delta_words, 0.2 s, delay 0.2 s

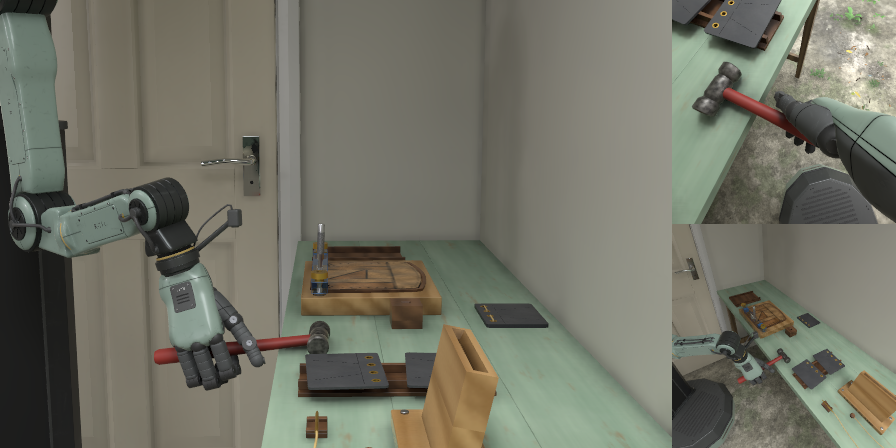R -157 416 1254, 34 76 55, 5 57 -82, 0, tips 79 115 95, 29 81 117, 6 84 123, -16 78 117. Base. Camera 1210, 0 16 99, 100 0 0

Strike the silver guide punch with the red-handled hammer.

R right 2 down 3 away 3t500501500i500491492m501483479r501485479 B500500500
